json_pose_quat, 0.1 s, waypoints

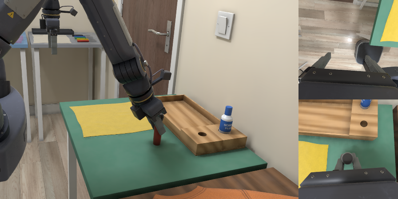R 543 -119 54, 49 8 -87, 17 -98 1, 22. L 300 419 180, 0 0 -100, 0 -100 0, 110. Base. Camera 174 -848 455, 39 85 -36, 92 -38 8
{"right": {"position": [0.543, -0.119, 0.054], "rotation": [0.019, -0.962, -0.086, -0.258], "gripper": 0.022}, "left": {"position": [0.300, 0.419, 0.180], "rotation": [0.001, 1.000, 0.000, -0.001], "gripper": 0.110}, "base": [0.000, 0.000, 0.000]}

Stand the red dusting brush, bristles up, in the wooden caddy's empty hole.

{"right": {"position": [0.552, -0.123, 0.084], "rotation": [0.026, -0.961, -0.086, -0.260], "gripper": 0.000}, "left": {"rotation": [0.001, 1.000, 0.000, 0.000]}, "base": [0.000, 0.001, 0.000]}
